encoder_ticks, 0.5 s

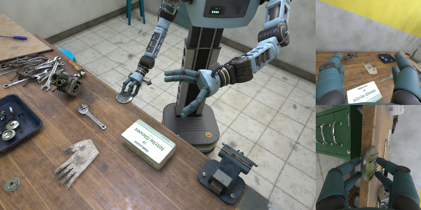R joints -52 -5 25 100 29 14 -7, 211 -468 785, 74 -52 -43, 35 -24 90, 33, tips 19 -24 131, 19 25 131, -19 24 131, -19 -25 131. L joints 65 -14 -56 44 -79 30 -131, 595 -276 1166, 29 -94 -16, -91 -32 27, 112, tips 19 66 131, 19 -66 131, -19 -66 132, -19 66 131. Torso joints 791. Camera 1046 -377 1617, -67 7 -74, 6 100 3
1454,1986,2330,3182,2376,2206,1968,33,19,-24,131,19,25,131,-19,24,131,-19,-25,131,2791,1884,1414,2551,1150,2390,556,112,19,66,131,19,-66,131,-19,-66,132,-19,66,131,791

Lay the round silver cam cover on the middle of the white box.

1454,1986,2330,3182,2377,2206,1968,18,19,-17,131,19,17,131,-19,16,131,-19,-16,131,2791,1884,1414,2550,1150,2390,555,112,19,66,131,19,-66,131,-19,-66,131,-19,66,131,791
